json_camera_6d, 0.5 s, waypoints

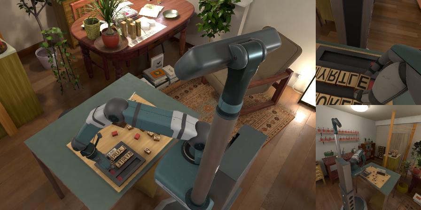R -249 312 1319, 23 28 93, 59 72 -36, 18, tips 15 23 124, 15 69 126, 6 44 68. Base. Camera 1247, 3 -69 -72
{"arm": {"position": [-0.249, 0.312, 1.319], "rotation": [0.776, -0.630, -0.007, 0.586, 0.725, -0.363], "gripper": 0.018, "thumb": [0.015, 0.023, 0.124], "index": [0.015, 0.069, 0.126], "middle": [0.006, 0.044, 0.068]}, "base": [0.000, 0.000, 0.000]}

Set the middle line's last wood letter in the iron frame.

{"arm": {"position": [-0.241, 0.328, 1.319], "rotation": [0.674, -0.732, 0.098, 0.703, 0.595, -0.389], "gripper": 0.003, "thumb": [0.015, 0.029, 0.124], "index": [0.016, 0.065, 0.125], "middle": [0.006, 0.044, 0.069]}, "base": [0.000, 0.000, 0.000]}
